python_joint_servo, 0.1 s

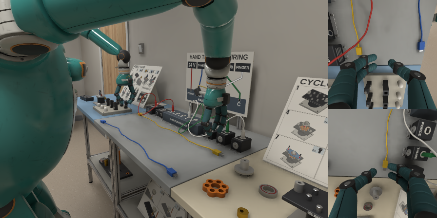R joints 102 71 -106 95 103 -56 29, 518 -291 894, 11 9 -99, 98 16 12, 24, tips 0 -21 146, 12 20 146, -12 20 147. L joints 114 71 -123 104 109 -53 40, 456 284 892, -1 -4 -100, -100 5 1, 24, tips 0 21 146, 12 -20 147, -12 -20 146. Torso joints 472. Base. Camera 25 -729 1126, 54 80 -25, 83 -56 1
right.servo_j([1.780, 1.246, -1.854, 1.656, 1.797, -0.970, 0.514])
right.gripper.move(0.024)
right.move_thumb(0.000, -0.021, 0.146)
right.move_index(0.012, 0.020, 0.146)
right.move_middle(-0.012, 0.020, 0.147)
left.servo_j([1.995, 1.232, -2.144, 1.816, 1.894, -0.931, 0.696])
left.gripper.move(0.024)
left.move_thumb(0.000, 0.021, 0.146)
left.move_index(0.012, -0.020, 0.147)
left.move_middle(-0.012, -0.020, 0.146)
torso.move(0.472)
base.move(0.000, 0.000, 0.000)

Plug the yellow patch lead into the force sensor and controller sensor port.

right.servo_j([1.761, 1.105, -1.862, 1.489, 1.838, -1.081, 0.487])
right.gripper.move(0.025)
right.move_thumb(0.000, -0.022, 0.146)
right.move_middle(-0.012, 0.020, 0.146)
left.servo_j([1.918, 1.118, -2.100, 1.640, 1.918, -0.943, 0.619])
left.gripper.move(0.025)
left.move_thumb(0.000, 0.022, 0.145)
left.move_index(0.012, -0.020, 0.146)
